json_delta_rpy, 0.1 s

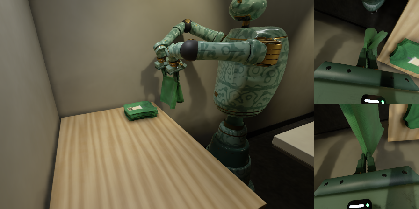R 468 -265 254, -18 -32 -93, 85 42 -31, 6. L 387 -122 253, -19 -33 -93, 85 42 -32, 6. Base. Camera 485 1003 560, 3 -92 -40, -100 -3 0

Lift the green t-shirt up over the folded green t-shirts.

{"right": {"position": {"x": -1.0, "y": -0.7, "z": -5.8}, "rotation": {"roll": -0.3, "pitch": 0.1, "yaw": 0.0}}, "left": {"position": {"x": -0.9, "y": -0.2, "z": -5.6}, "rotation": {"roll": -0.3, "pitch": 0.1, "yaw": 0.0}, "grip": 0.05}}
